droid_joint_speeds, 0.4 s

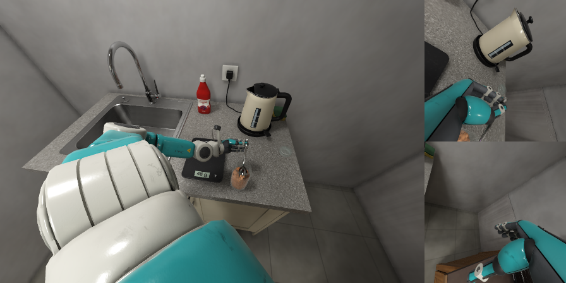R joints 93 57 -52 104 -108 103 -138, 358 -212 417, 0 0 -100, 100 -7 0, 63, tips 10 -8 81, 14 69 82, 3 70 83, -8 70 80, -19 69 68. L joints -10 64 -26 99 -86 -15 -90, 347 249 164, 74 -66 11, -57 -54 62, 0, tips 10 -26 82, 14 -35 83, 3 -33 83, -9 -30 80, -17 -30 72. Torso joints 565. Head 54 49. Camera 66 63 543, 38 52 -76, 80 -59 0

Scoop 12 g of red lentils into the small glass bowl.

[0.02, -0.01, 0.00, -0.01, 0.00, 0.01, -0.01, 0.00, 0.000, 0.000, 0.000, 0.000, 0.000, 0.000, 0.000, 0.000, 0.000, 0.000, 0.000, 0.000, 0.000, 0.000, 0.000, 0.06, -0.06, 0.23, -0.11, 0.08, 0.56, 0.25, 1.00, 0.000, 0.000, 0.000, 0.000, 0.000, 0.000, 0.000, 0.000, 0.000, 0.000, 0.000, 0.000, 0.000, 0.000, 0.000, -0.005, 0.00, 0.00]
